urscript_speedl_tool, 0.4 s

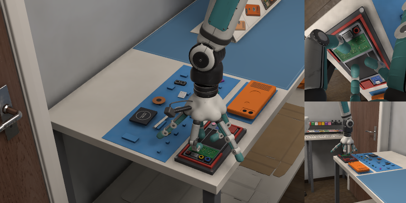R 80 841 1021, -5 99 -10, 50 11 86, 37, tips 0 -26 133, 109 -36 132, 16 21 133, -15 21 133, -113 -37 129. Base. Camera 874, -4 57 82, 100 6 0

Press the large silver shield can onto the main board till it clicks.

speedl(in_tool([0.081, 0.096, -0.024, 0.03, -0.18, -1.15]), a=5)
rq_move(213)
set_thumb([0.000, -0.001, -0.004])
set_index([-0.001, 0.000, 0.002])
set_middle([-0.002, -0.001, -0.003])
set_ring([0.003, -0.001, -0.003])
set_little([-0.002, 0.000, 0.001])
set_base([0.000, 0.000, 0.000])
